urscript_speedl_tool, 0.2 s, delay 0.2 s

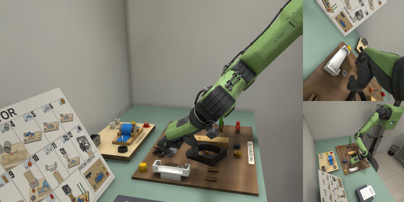R 70 380 764, 7 94 33, -95 -4 30, 26, tips 16 19 107, 16 77 109, 6 44 74, -10 40 66. Base. Camera 428, -1 27 96, 100 3 0

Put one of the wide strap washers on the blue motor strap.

speedl(in_tool([0.007, 0.000, 0.022, 0.00, 0.00, 0.00]), a=5)
rq_move(195)
set_thumb([0.000, -0.006, 0.000])
set_index([0.007, -0.034, -0.016])
set_middle([0.000, 0.000, 0.000])
set_ring([0.000, 0.000, 0.000])
set_base([0.000, 0.000, 0.00])
